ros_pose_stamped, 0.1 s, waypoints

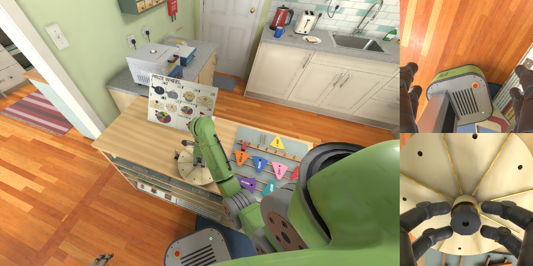R 452 -138 919, 0 -1 -100, 87 -49 1, 35, tips 19 -25 130, 18 26 131, -18 26 131, -18 -26 131. L 164 426 684, 0 0 -100, 95 -30 0, 126, tips 18 74 147, 18 -74 147, -18 -74 147, -18 74 147. Base. Head -20 52. Camera 102 9 1614, 58 -23 -79, -34 -94 2
right_pose: {position: {x: 0.4520, y: -0.1385, z: 0.9190}, orientation: {x: 0.863, y: 0.505, z: 0.000, w: 0.005}}
right_gripper: {position: 0.0350}
right_thumb: {thumb_x: 0.0187, thumb_y: -0.0254, thumb_z: 0.1304}
right_index: {index_x: 0.0184, index_y: 0.0256, index_z: 0.1308}
right_middle: {middle_x: -0.0184, middle_y: 0.0258, middle_z: 0.1307}
right_ring: {ring_x: -0.0184, ring_y: -0.0260, ring_z: 0.1308}
left_pose: {position: {x: 0.1643, y: 0.4263, z: 0.6835}, orientation: {x: 0.808, y: 0.590, z: 0.002, w: 0.001}}
left_gripper: {position: 0.1261}
left_thumb: {thumb_x: 0.0184, thumb_y: 0.0740, thumb_z: 0.1466}
left_index: {index_x: 0.0184, index_y: -0.0741, index_z: 0.1465}
left_middle: {middle_x: -0.0184, middle_y: -0.0740, middle_z: 0.1466}
left_ring: {ring_x: -0.0184, ring_y: 0.0741, ring_z: 0.1465}
base: {forward: 0.0000, left: 0.0000, turn_left: 0.000}
head: {pan: -0.348, tilt: 0.910}

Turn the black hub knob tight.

right_pose: {position: {x: 0.4521, y: -0.1380, z: 0.9183}, orientation: {x: 0.763, y: 0.646, z: -0.001, w: 0.003}}
right_gripper: {position: 0.0354}
right_thumb: {thumb_x: 0.0184, thumb_y: -0.0255, thumb_z: 0.1296}
right_index: {index_x: 0.0184, index_y: 0.0264, index_z: 0.1306}
right_middle: {middle_x: -0.0184, middle_y: 0.0259, middle_z: 0.1304}
right_ring: {ring_x: -0.0184, ring_y: -0.0258, ring_z: 0.1309}
left_pose: {position: {x: 0.1645, y: 0.4264, z: 0.6834}, orientation: {x: 0.809, y: 0.588, z: 0.000, w: 0.001}}
base: {forward: -0.0002, left: 0.0000, turn_left: 0.000}
head: {pan: -0.343, tilt: 0.910}
